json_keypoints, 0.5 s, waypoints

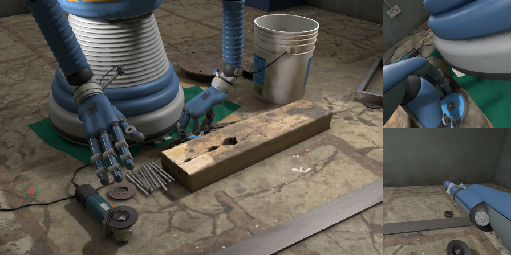R 659 -312 248, 43 31 -85, 82 -53 22, 47, tips 96 164 118, 47 229 154, 8 245 163, -31 231 155. L 373 161 35, 0 -1 -100, 12 99 -1, 72, tips 26 -26 198, 41 -124 199, 11 -124 199, -18 -64 106. Camera 1627 -858 976, -68 54 -49, 61 79 1
{"right": {"points": [606.9, -348.7, 349.6, 631.2, -293.9, 240.4, 686.0, -329.6, 255.3], "thumb": [95.8, 163.8, 118.2], "index": [46.8, 229.0, 154.2], "middle": [8.0, 244.7, 162.6], "ring": [-30.8, 231.5, 155.1]}, "left": {"points": [373.6, 161.6, 155.1, 378.8, 206.2, 34.8, 368.0, 115.0, 35.5], "thumb": [26.0, -26.3, 197.7], "index": [41.5, -123.8, 199.2], "middle": [10.9, -124.2, 199.2], "ring": [-18.3, -64.3, 106.1]}}

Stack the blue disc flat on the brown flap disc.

{"right": {"points": [595.4, -322.8, 354.2, 599.5, -276.0, 239.0, 661.0, -293.2, 252.8], "thumb": [93.5, 165.4, 118.2], "index": [47.0, 229.1, 154.0], "middle": [8.2, 244.4, 162.9], "ring": [-30.6, 231.0, 154.8]}, "left": {"points": [370.8, 200.9, 202.5, 379.8, 273.5, 82.4, 361.8, 127.9, 82.6], "thumb": [25.9, 4.8, 197.8], "index": [41.5, -151.4, 199.4], "middle": [11.0, -154.7, 199.2], "ring": [-18.2, -64.1, 106.6]}}
